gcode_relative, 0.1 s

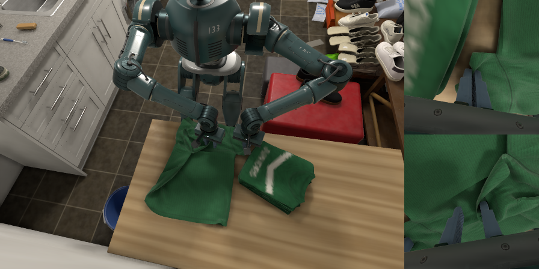R 403 84 852, -1 0 -100, -23 -97 0, 28. L 394 231 849, 1 0 -100, -23 -97 0, 3. Base. Camera 837 200 1738, -46 -16 -87, -19 98 -8

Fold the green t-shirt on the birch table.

T1 G91 G1 X2.4 Y-2.7 Z9.9
T2 G91 G1 X0.0 Y0.0 Z0.0 A0.0 B0.0 C0.0 S2.6
